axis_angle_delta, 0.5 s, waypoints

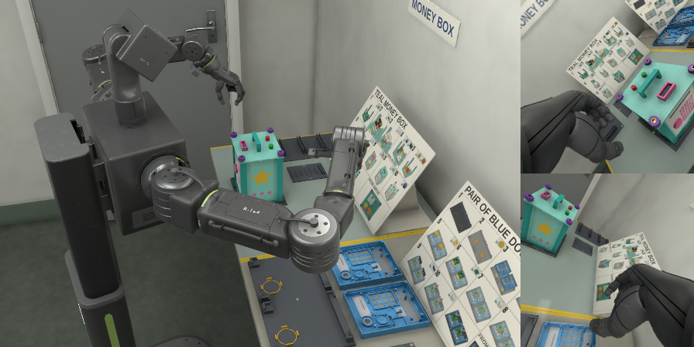R 511 -177 262, 0 0 -100, 64 77 0, 26, tips 13 13 105, 13 66 106, 5 36 62, -8 34 55, -18 33 50. L 432 332 269, 0 -1 -100, -88 48 -1, 30, tips 13 -18 104, 20 -60 105, 5 -60 105, -8 -34 56, -18 -33 50. Base. Camera -177 -1109 1092, 36 73 -58, 89 -45 -2

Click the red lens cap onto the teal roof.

right position: -5.9 -11.8 0.8; rotation: 0.00 0.01 -1.00 16.4; gripper: 2.6; thumb: 0.0 0.0 0.0; index: 0.0 0.0 0.0; middle: 0.0 0.0 0.0; ring: 0.0 0.0 0.0; little: 0.0 0.0 -0.1
left position: 0.0 0.0 0.0; rotation: 0.09 -0.92 0.38 0.1; thumb: 0.0 0.0 0.0; middle: 0.0 -0.1 0.0; ring: 0.0 0.0 0.0; little: 0.0 0.0 0.0
